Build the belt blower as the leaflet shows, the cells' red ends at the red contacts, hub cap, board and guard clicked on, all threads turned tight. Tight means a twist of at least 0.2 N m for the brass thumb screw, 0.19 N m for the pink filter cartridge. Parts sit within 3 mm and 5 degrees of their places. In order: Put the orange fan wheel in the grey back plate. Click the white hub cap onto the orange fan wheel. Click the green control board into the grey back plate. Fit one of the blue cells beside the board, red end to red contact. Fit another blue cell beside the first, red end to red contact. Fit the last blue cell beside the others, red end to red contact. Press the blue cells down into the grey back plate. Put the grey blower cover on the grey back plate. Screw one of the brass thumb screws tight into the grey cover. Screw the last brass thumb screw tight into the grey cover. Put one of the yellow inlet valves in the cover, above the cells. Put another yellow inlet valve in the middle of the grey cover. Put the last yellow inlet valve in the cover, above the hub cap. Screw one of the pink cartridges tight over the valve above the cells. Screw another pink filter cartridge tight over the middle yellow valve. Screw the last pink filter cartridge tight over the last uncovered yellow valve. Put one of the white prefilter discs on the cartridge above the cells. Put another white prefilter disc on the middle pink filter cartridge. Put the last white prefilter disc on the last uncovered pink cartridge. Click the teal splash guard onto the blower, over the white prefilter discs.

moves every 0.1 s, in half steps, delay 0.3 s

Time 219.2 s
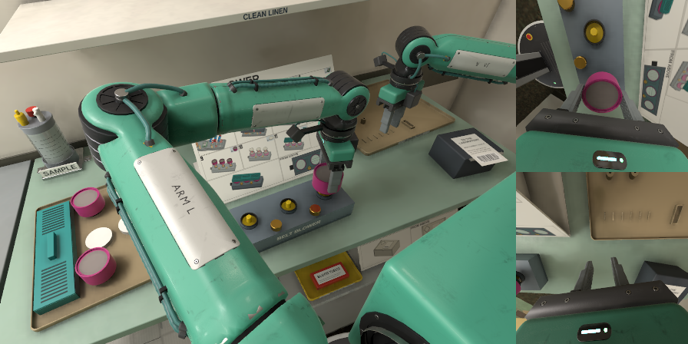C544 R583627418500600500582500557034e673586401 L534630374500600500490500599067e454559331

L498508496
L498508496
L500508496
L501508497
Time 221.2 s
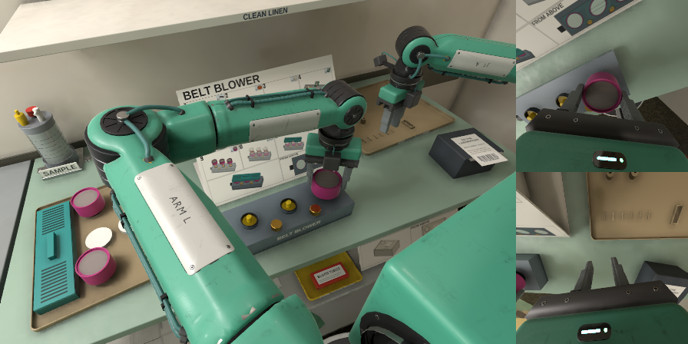C544 R583627418500600500582500557034e673586401 L534634374500600501595500469067e452568331

L497502499500622500500
L499502498500622500500
L499502498498622501500e498510501
L499502498498622501500
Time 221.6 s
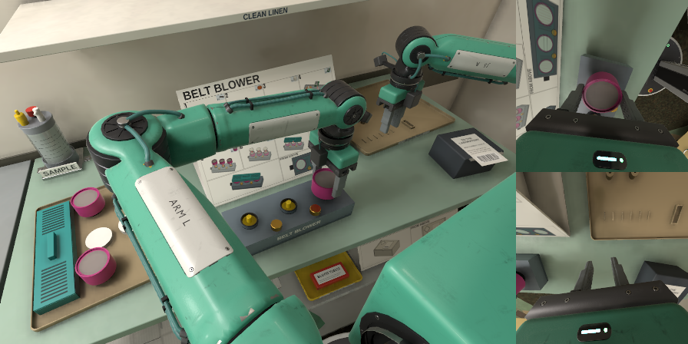C544 R584627418500600500582500557034e673586401 L534634374500600500536500407067e452570331

L499502498498622501500
L499502498498622501500e501506502
L499502498500622500500
L499502498501624502500
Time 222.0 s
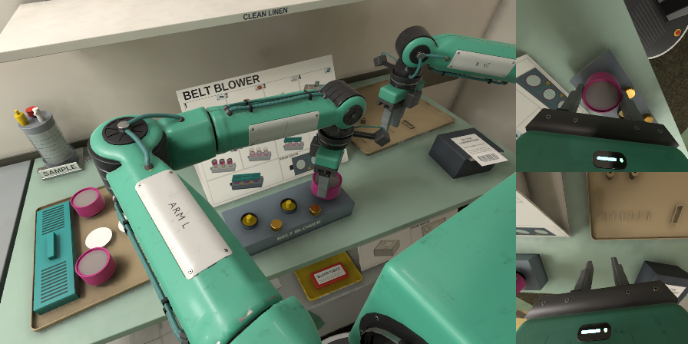C544 R583626418500600500582500557034e673586402 L534634374501600500451500413067e452572332

L499502498501620502500e501508502
L499502498501622502500
L499502498501622502500
L499502498501622502500e504506503
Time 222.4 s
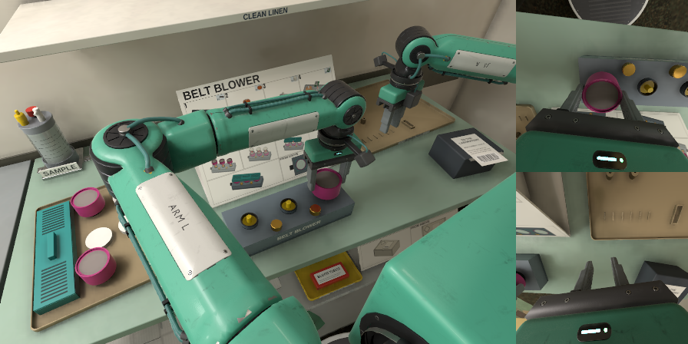C544 R583627418500600500582500557034e673586401 L534635374501600500404501472067e452574332

L499502498501614502500
L499502498501574502500
hold
hold
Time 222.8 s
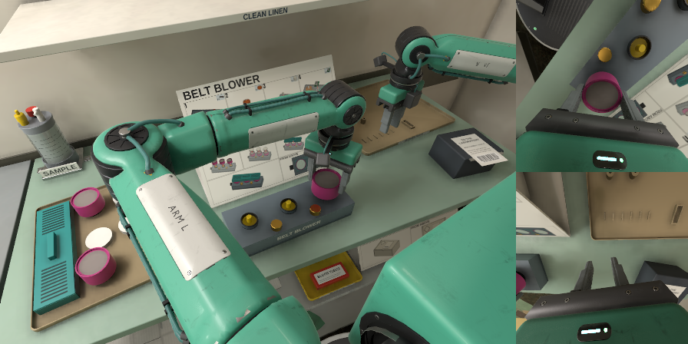C544 R583627418500600500582500557034e673586401 L534635374501600500424501565067e452575332

hold
L499498498500500500500
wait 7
L499500498501454502510
L499500498501406502500
L499500498501386502500e500494500
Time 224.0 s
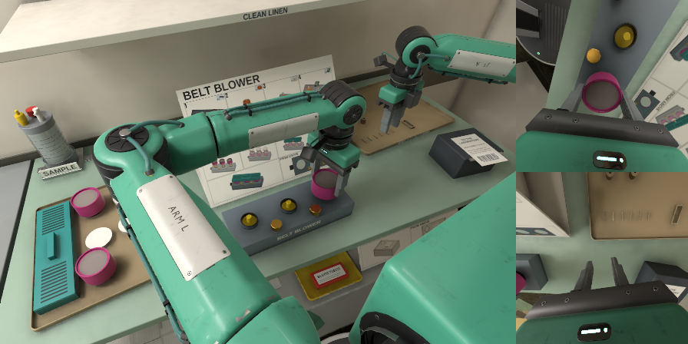C544 R583627418500600500582500557034e673586401 L534635374501600500440501580067e452575332

L498500496500386500500
L498498496500386500500
L498496496500386500500
L500498496501384502500e500490500
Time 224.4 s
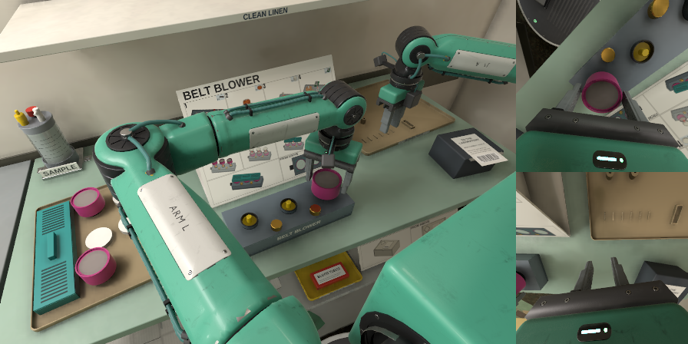C544 R583627418500600500582500557034e673586401 L534635374500600500408500539077e452575332

L500498496503384501500
L501498497502386499500
L499498498500386500500
L499498498500386500500e500494500
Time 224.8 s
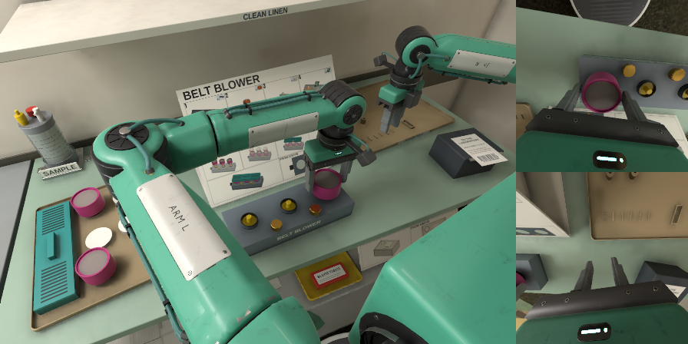C544 R583626418500600500582500557034e673586401 L534635374500600500405500468077e452574332

L499498498500384500500
L499498498500384500500
L498500496500386500500e503492501
L500498496500386500500
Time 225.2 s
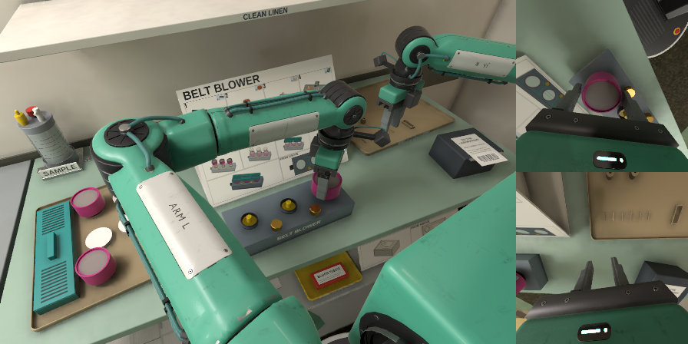C544 R583627418500600500582500557034e673586401 L534635374500600500469500405077e452573332

L501498497502384499500
L499498498502386499500
L499498498500386500500e503492501
L499498498500386500500
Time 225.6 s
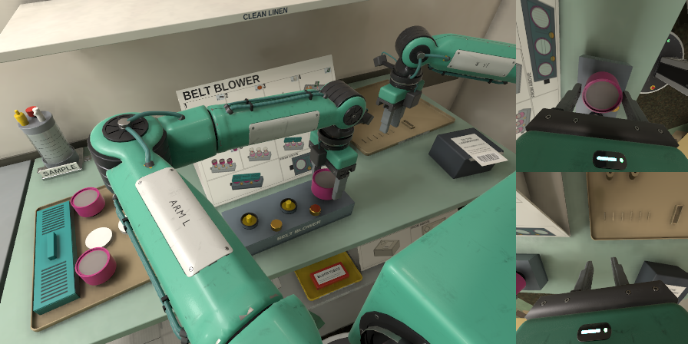C544 R583627418500600500582500557034e673586401 L534635374500600500550500414077e452571332

L501498497500384500500
L498498496500386500500e499490498
L498498496500386500500
L498498496500386500500
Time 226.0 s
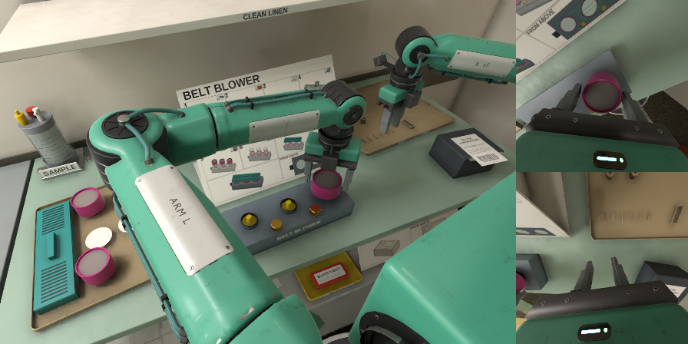C544 R583627418500600500582500557034e673586401 L534635374500600500598500479077e452569332

L501500497500386500500
L499500498502386499500e502488499
L499498498503386501500
L498496496501384502500
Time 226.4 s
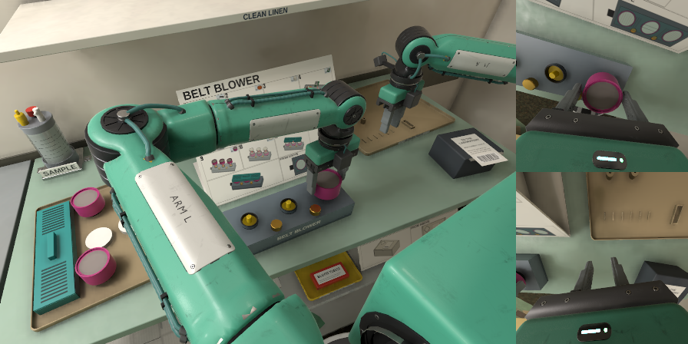C544 R583627418500600500582500557034e673586401 L534635374500600500587500550077e453568332

L501498497500392500500
L501500497502430499500e499492498
L499500498502474499500
L498498496500496500500
